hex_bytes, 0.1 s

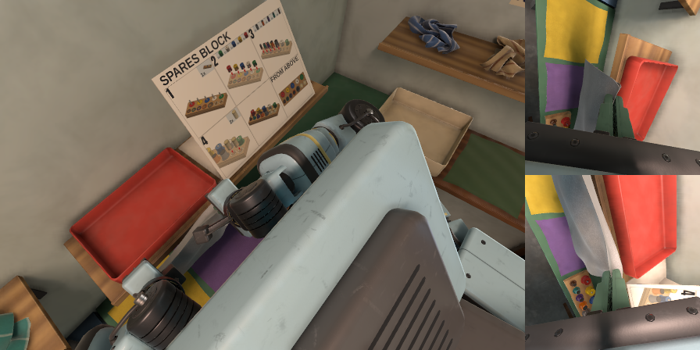R -125 558 272, -47 79 40, -61 -61 50, 2. L -245 557 121, -47 78 40, -61 -62 50, 2. Base. Camera 969, -5 84 54, 100 6 0

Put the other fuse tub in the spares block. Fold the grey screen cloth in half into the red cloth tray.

8098447B6800800800FFF7FE8357BC800800800F9D800800800
